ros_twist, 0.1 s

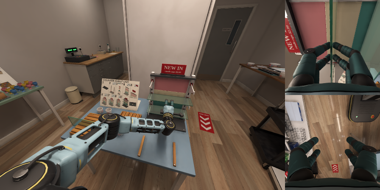R 201 -501 984, 0 0 -100, 0 100 0, 68, tips 19 -42 131, 19 42 131, -19 42 131, -19 -42 131. L 714 136 991, 97 24 7, 7 2 -100, 0, tips 19 7 130, 19 -8 131, -19 -8 131, -19 7 130. Base. Head 28 32. Camera 132 41 1400, 75 40 -53, 47 -88 0

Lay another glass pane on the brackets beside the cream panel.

right_twist: {linear: {x: 0.000, y: 0.000, z: 0.000}, angular: {x: 0.00, y: 0.00, z: 0.00}}
right_gripper: {position: 0.068}
right_thumb: {thumb_x: 0.000, thumb_y: 0.000, thumb_z: 0.000}
right_index: {index_x: 0.000, index_y: 0.000, index_z: 0.000}
right_middle: {middle_x: 0.000, middle_y: 0.000, middle_z: 0.000}
right_ring: {ring_x: 0.000, ring_y: 0.000, ring_z: 0.000}
left_twist: {linear: {x: -0.001, y: -0.002, z: -0.013}, angular: {x: 0.00, y: 0.00, z: 0.00}}
left_gripper: {position: 0.000}
left_thumb: {thumb_x: 0.000, thumb_y: 0.000, thumb_z: 0.000}
left_index: {index_x: 0.000, index_y: 0.000, index_z: 0.000}
left_middle: {middle_x: 0.000, middle_y: 0.000, middle_z: 0.000}
left_ring: {ring_x: 0.000, ring_y: 0.000, ring_z: 0.000}
cmd_vel: {linear: {x: 0.000, y: 0.000}, angular: {z: 0.00}}
head: {pan: 0.00, tilt: 0.00}
